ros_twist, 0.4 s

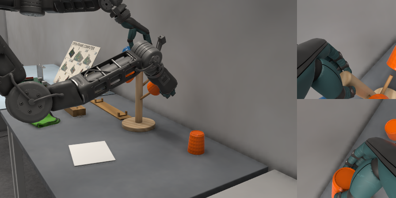R 668 -224 1019, 40 86 -31, 57 -50 -65, 43, tips 15 15 124, 21 72 126, 4 74 125, -13 67 121. L 668 -70 1107, 1 0 -100, -95 31 -1, 22, tips 15 -29 124, 21 -67 125, 4 -66 124, -12 -62 122. Base. Camera 7 -1094 1262, 55 79 -27, 82 -56 2

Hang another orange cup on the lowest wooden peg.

right_twist: {linear: {x: -0.004, y: 0.075, z: -0.077}, angular: {x: 0.03, y: 0.02, z: 0.05}}
right_gripper: {position: 0.028}
right_thumb: {thumb_x: 0.000, thumb_y: 0.000, thumb_z: 0.000}
right_index: {index_x: 0.000, index_y: 0.000, index_z: 0.000}
right_middle: {middle_x: 0.000, middle_y: 0.000, middle_z: 0.000}
right_ring: {ring_x: 0.000, ring_y: 0.000, ring_z: 0.000}
left_twist: {linear: {x: 0.000, y: 0.000, z: 0.000}, angular: {x: 0.00, y: 0.00, z: 0.00}}
left_gripper: {position: 0.007}
left_thumb: {thumb_x: 0.000, thumb_y: 0.000, thumb_z: 0.000}
left_index: {index_x: 0.000, index_y: 0.000, index_z: 0.000}
left_middle: {middle_x: 0.000, middle_y: 0.000, middle_z: 0.000}
left_ring: {ring_x: 0.000, ring_y: 0.000, ring_z: 0.000}
cmd_vel: {linear: {x: 0.000, y: 0.000}, angular: {z: 0.000}}
